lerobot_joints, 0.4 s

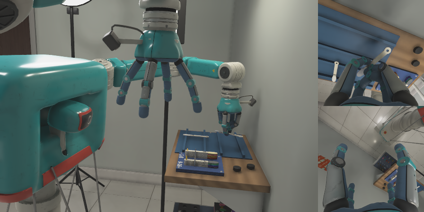R joints 117 56 -74 101 121 -98 -17, 405 -141 257, 0 0 -100, 0 100 0, 126, tips 0 -73 123, 72 0 123, 0 72 123, -72 0 123. L joints 82 71 -72 91 -85 87 20, 518 360 68, 3 1 -100, 95 -30 2, 0, tips 0 -12 106, 10 0 123, 0 16 78, -11 0 122. Torso joints 343. Base. Camera 546 -604 355, -28 94 -21, 96 29 3
{"right_j1.pos": 116.6, "right_j2.pos": 56.0, "right_j3.pos": -74.5, "right_j4.pos": 100.5, "right_j5.pos": 120.7, "right_j6.pos": -98.4, "right_j7.pos": -17.4, "right_grip.pos": 100, "right_thumb_x.pos": 0.0, "right_thumb_y.pos": -72.6, "right_thumb_z.pos": 123.2, "right_index_x.pos": 72.4, "right_index_y.pos": 0.0, "right_index_z.pos": 123.3, "right_middle_x.pos": 0.0, "right_middle_y.pos": 72.4, "right_middle_z.pos": 123.3, "right_ring_x.pos": -72.4, "right_ring_y.pos": 0.0, "right_ring_z.pos": 123.3, "left_j1.pos": 82.1, "left_j2.pos": 71.1, "left_j3.pos": -71.9, "left_j4.pos": 90.6, "left_j5.pos": -84.5, "left_j6.pos": 87.2, "left_j7.pos": 19.6, "left_grip.pos": 0, "left_thumb_x.pos": 0.0, "left_thumb_y.pos": -11.9, "left_thumb_z.pos": 105.8, "left_index_x.pos": 9.6, "left_index_y.pos": 0.0, "left_index_z.pos": 122.6, "left_middle_x.pos": 0.0, "left_middle_y.pos": 15.8, "left_middle_z.pos": 78.3, "left_ring_x.pos": -10.5, "left_ring_y.pos": 0.0, "left_ring_z.pos": 121.9, "t1.pos": 342.8, "forward.pos": 0.0, "left.pos": 0.0, "turn_left.pos": 0.0}

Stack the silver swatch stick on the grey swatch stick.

{"right_j1.pos": 116.4, "right_j2.pos": 56.0, "right_j3.pos": -74.5, "right_j4.pos": 100.7, "right_j5.pos": 120.6, "right_j6.pos": -98.2, "right_j7.pos": -17.4, "right_grip.pos": 100, "right_thumb_x.pos": 0.0, "right_thumb_y.pos": -72.5, "right_thumb_z.pos": 123.2, "right_index_x.pos": 72.3, "right_index_y.pos": 0.0, "right_index_z.pos": 123.3, "right_middle_x.pos": 0.0, "right_middle_y.pos": 72.3, "right_middle_z.pos": 123.3, "right_ring_x.pos": -72.3, "right_ring_y.pos": 0.0, "right_ring_z.pos": 123.3, "left_j1.pos": 83.5, "left_j2.pos": 67.4, "left_j3.pos": -71.9, "left_j4.pos": 95.9, "left_j5.pos": -84.5, "left_j6.pos": 88.0, "left_j7.pos": -15.2, "left_grip.pos": 0, "left_thumb_x.pos": 0.0, "left_thumb_y.pos": -14.1, "left_thumb_z.pos": 103.8, "left_index_x.pos": 4.6, "left_index_y.pos": 0.0, "left_index_z.pos": 120.0, "left_middle_x.pos": 0.0, "left_middle_y.pos": 17.3, "left_middle_z.pos": 79.8, "left_ring_x.pos": -5.0, "left_ring_y.pos": 0.0, "left_ring_z.pos": 119.6, "t1.pos": 343.9, "forward.pos": 0.0, "left.pos": 0.0, "turn_left.pos": 0.0}
